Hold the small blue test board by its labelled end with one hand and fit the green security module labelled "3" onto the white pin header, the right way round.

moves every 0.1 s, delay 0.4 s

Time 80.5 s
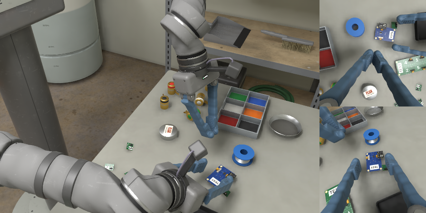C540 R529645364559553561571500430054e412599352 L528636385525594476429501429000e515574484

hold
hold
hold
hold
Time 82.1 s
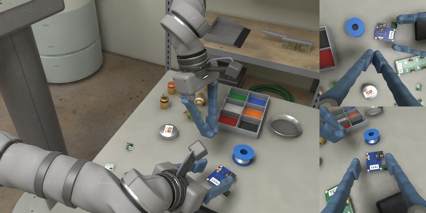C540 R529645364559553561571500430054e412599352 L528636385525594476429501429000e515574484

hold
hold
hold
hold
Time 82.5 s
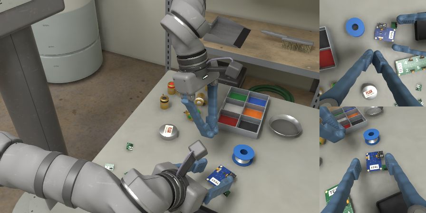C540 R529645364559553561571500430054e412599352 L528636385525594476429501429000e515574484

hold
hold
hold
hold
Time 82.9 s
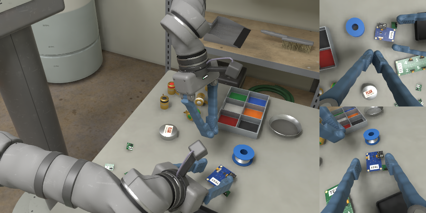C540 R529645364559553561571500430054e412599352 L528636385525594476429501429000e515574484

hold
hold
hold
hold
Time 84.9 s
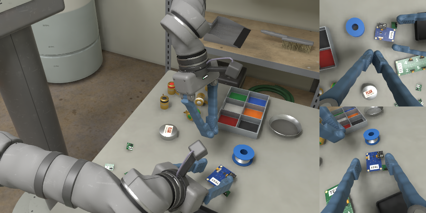C540 R529645364559553561571500430054e412599352 L528636385525594476429501429000e515574484

hold
hold
hold
hold
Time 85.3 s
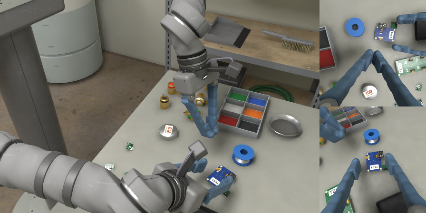C540 R529645364559553561571500430054e412599352 L528636385525594476429501429000e515574484

hold
hold
hold
hold
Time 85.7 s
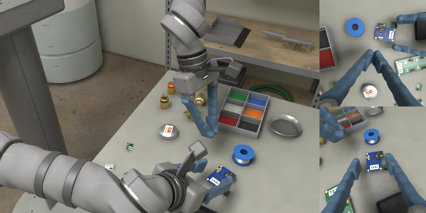C540 R529645364559553561571500430054e412599352 L528636385525594476429501429000e515574484

hold
hold
hold
hold
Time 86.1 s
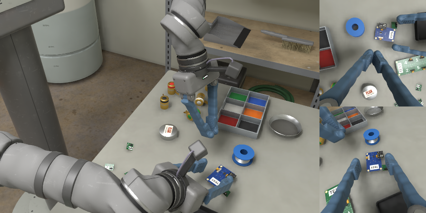C540 R529645364559553561571500430054e412599352 L528636385525594476429501429000e515574484

hold
hold
hold
hold
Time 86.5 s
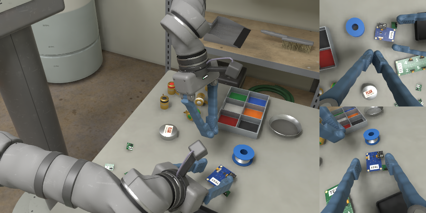C540 R529645364559553561571500430054e412599352 L528636385525594476429501429000e515574484

hold
hold
hold
hold
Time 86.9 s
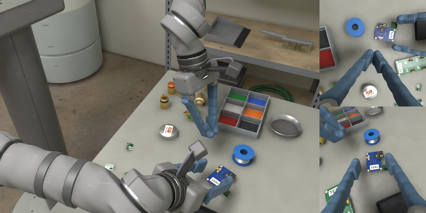C540 R529645364559553561571500430054e412599352 L528636385525594476429501429000e515574484

hold
hold
hold
hold
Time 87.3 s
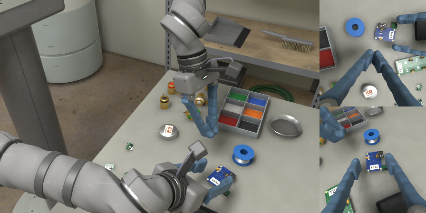C540 R529645364559553561571500430054e412599352 L528636385525594476429501429000e515574484

hold
hold
hold
hold
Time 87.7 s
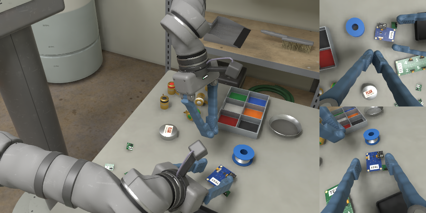C540 R529645364559553561571500430054e412599352 L528636385525594476429501429000e515574484

hold
hold
hold
hold
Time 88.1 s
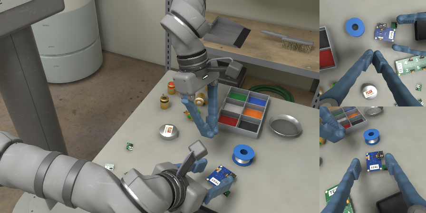C540 R529645364559553561571500430054e412599352 L528636385525594476429501429000e515574484

hold
hold
hold
hold
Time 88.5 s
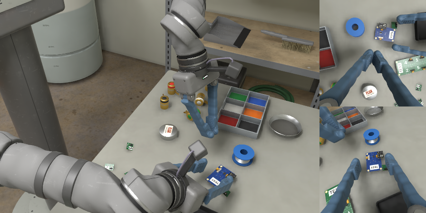C540 R529645364559553561571500430054e412599352 L528636385525594476429501429000e515574484

hold
hold
hold
hold
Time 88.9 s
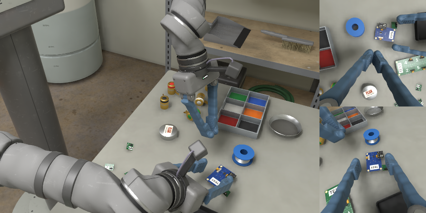C540 R529645364559553561571500430054e412599352 L528636385525594476429501429000e515574484

hold
hold
hold
hold
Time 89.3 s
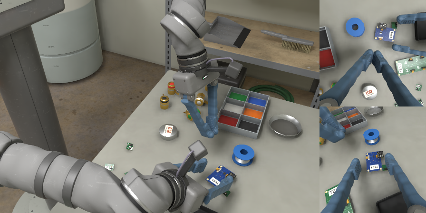C540 R529645364559553561571500430054e412599352 L528636385525594476429501429000e515574484

hold
hold
hold
hold
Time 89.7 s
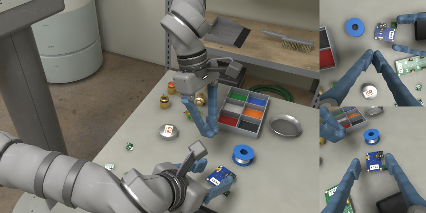C540 R529645364559553561571500430054e412599352 L528636385525594476429501429000e515574484

hold
hold
hold
hold
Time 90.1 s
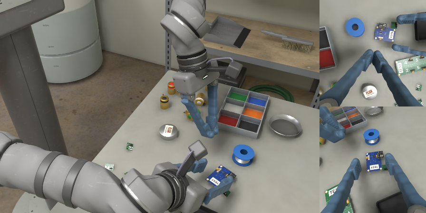C540 R529645364559553561571500430054e412599352 L528636385525594476429501429000e515574484

hold
hold
hold
hold
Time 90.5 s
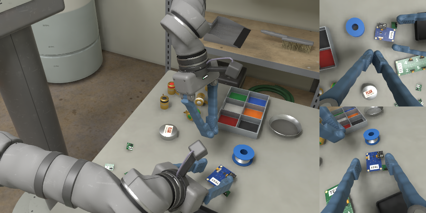C540 R529645364559553561571500430054e412599352 L528636385525594476429501429000e515574484

hold
hold
hold
hold
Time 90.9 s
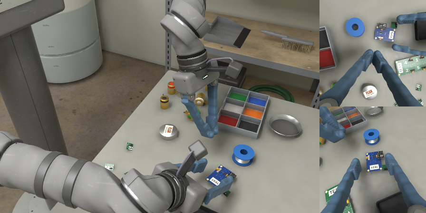C540 R529645364559553561571500430054e412599352 L528636385525594476429501429000e515574484

hold
hold
hold
hold
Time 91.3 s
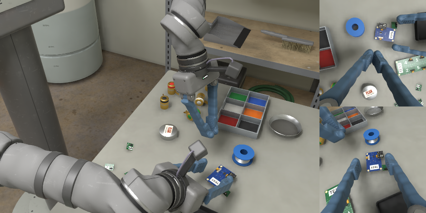C540 R529645364559553561571500430054e412599352 L528636385525594476429501429000e515574484

hold
hold
hold
hold
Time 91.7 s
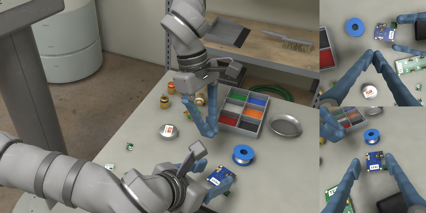C540 R529645364559553561571500430054e412599352 L528636385525594476429501429000e515574484

hold
hold
hold
hold
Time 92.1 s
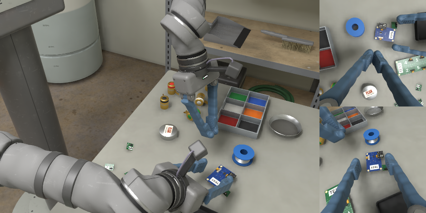C540 R529645364559553561571500430054e412599352 L528636385525594476429501429000e515574484

hold
hold
hold
hold
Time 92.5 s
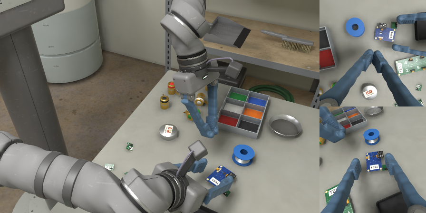C540 R529645364559553561571500430054e412599352 L528636385525594476429501429000e515574484

hold
hold
hold
hold
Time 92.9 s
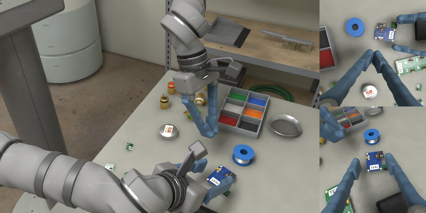C540 R529645364559553561571500430054e412599352 L528636385525594476429501429000e515574484

hold
hold
hold
hold
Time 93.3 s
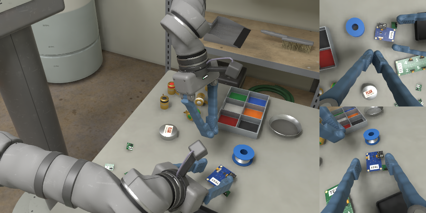C540 R529645364559553561571500430054e412599352 L528636385525594476429501429000e515574484

hold
hold
hold
hold
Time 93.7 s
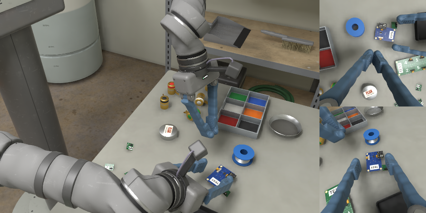C540 R529645364559553561571500430054e412599352 L528636385525594476429501429000e515574484

hold
hold
hold
hold
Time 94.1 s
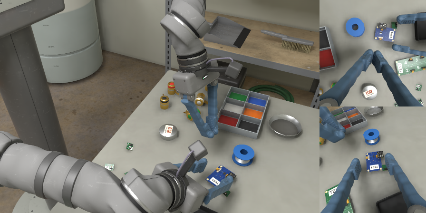C540 R529645364559553561571500430054e412599352 L528636385525594476429501429000e515574484

hold
hold
hold
hold
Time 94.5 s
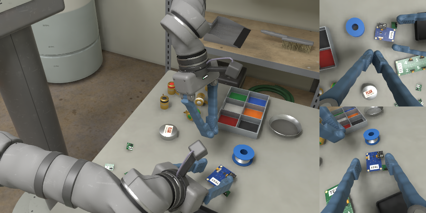C540 R529645364559553561571500430054e412599352 L528636385525594476429501429000e515574484

hold
hold
hold
hold
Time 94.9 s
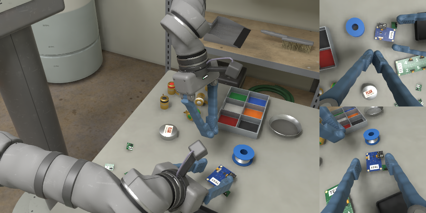C540 R529645364559553561571500430054e412599352 L528636385525594476429501429000e515574484

hold
hold
hold
hold
